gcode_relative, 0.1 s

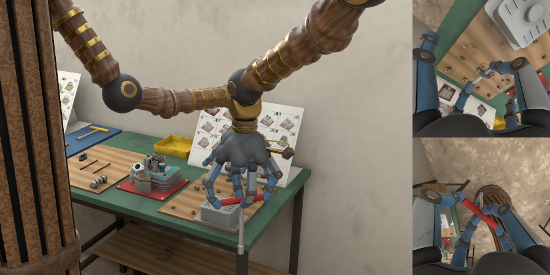R 314 -353 239, 0 0 -100, -91 42 0, 103, tips 0 -61 178, 14 -1 178, 0 61 178, -13 0 178. L 624 -26 93, -3 6 -100, -94 -34 1, 58, tips 0 39 179, 122 0 174, 0 -39 179, -126 0 173. Base. Camera -438 -1083 807, 61 70 -36, 75 -66 0

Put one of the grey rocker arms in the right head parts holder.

T1 G91 G1 X0.0 Y0.0 Z0.0 A0.0 B0.0 C0.0 S88.2
T2 G91 G1 X5.5 Y-11.9 Z-8.9 A0.0 B0.0 C0.0 S42.8
